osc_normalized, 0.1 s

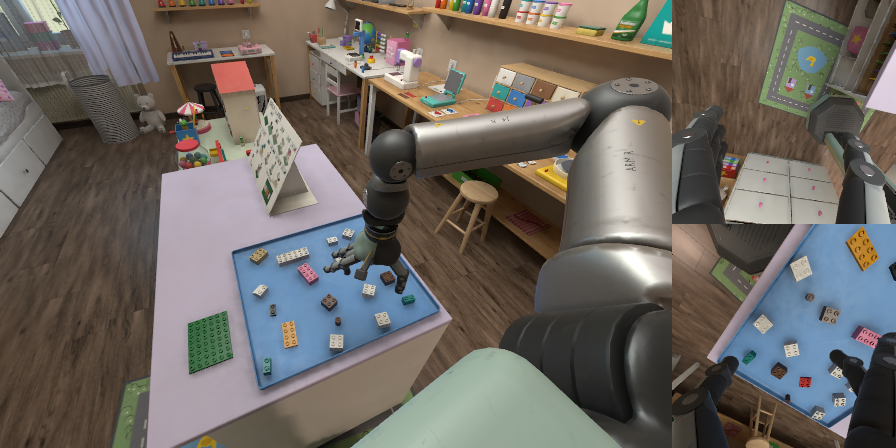R 392 -303 158, 0 0 -100, 82 58 1, 104, tips 0 -62 145, 23 101 131, 0 60 146, -23 101 131. L 421 557 331, 0 0 -100, 0 -100 0, 126, tips 0 76 145, 23 -74 147, 0 -74 147, -23 -74 147. Base. Head -32 43. Camera 124 -42 674, 62 -38 -69, -52 -85 0

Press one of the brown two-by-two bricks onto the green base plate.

[0.029, 0.024, -0.025, 0.000, 0.000, 0.083, -0.53, 0.000, 0.030, 0.002, 0.000, 0.000, 0.000, 0.000, -0.019, 0.000, 0.000, 0.000, 0.000, -0.001, -0.003, 0.002, 0.000, 0.000, 0.000, -1.00, 0.000, 0.000, 0.000, 0.000, 0.000, 0.000, 0.000, 0.000, 0.000, 0.000, 0.000, 0.000, 0.000, 0.000, 0.000, 0.000, 0.000]
